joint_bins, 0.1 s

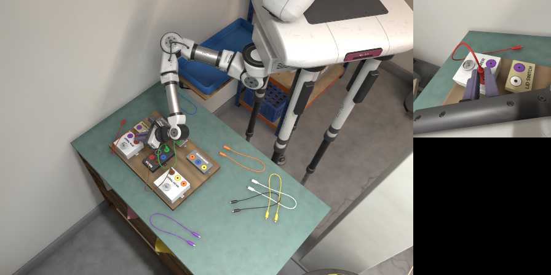R joints 35 100 -118 125 -150 95 128, 762 47 99, 78 -39 -50, -45 -89 -1, 11. Torso joints 682. Base. Camera 678 909 1385, -14 -52 -84, -97 23 2

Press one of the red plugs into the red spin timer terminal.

128 128 128 128 128 128 128 0 128 128 128 128
